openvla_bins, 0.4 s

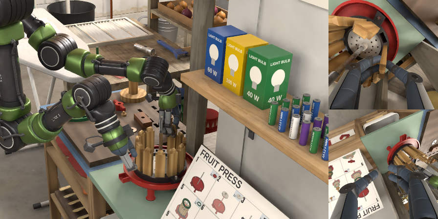R -88 137 1350, 30 58 76, -29 -70 65, 22, tips 0 -20 145, 12 19 147, -12 19 146. L 26 73 1661, 9 94 32, 50 -32 81, 7, tips 0 12 144, 12 -12 146, -12 -12 146. Base. Camera 1773, 3 -89 -46

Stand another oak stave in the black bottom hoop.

128 128 128 128 128 128 44 128 128 128 128 128 128 128 128 128 128 133 131 128 128 128 0 128 128 128 128 128 128 128 128 128 128 128 128
